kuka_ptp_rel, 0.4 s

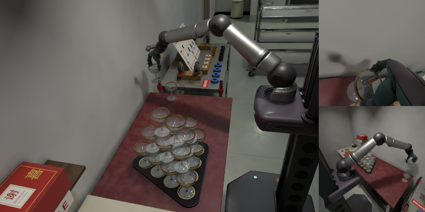R joints 22 58 -2 49 -13 36 23, 744 -304 253, 0 0 -100, 79 -61 0, 75, tips 15 2 124, 23 93 126, 7 93 125, -10 42 57, -22 42 51. Torso joints 711. Base. Camera 242 1113 960, 28 -78 -56, -96 -27 -9

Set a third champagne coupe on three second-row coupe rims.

PTP_REL {A1 -10.81, A2 -12.51, A3 -6.62, A4 19.16, A5 -2.90, A6 -4.47, A7 10.94}
GRIP(60.4)
SET_ring({ring_x -0.1, ring_y 1.1, ring_z -1.0})
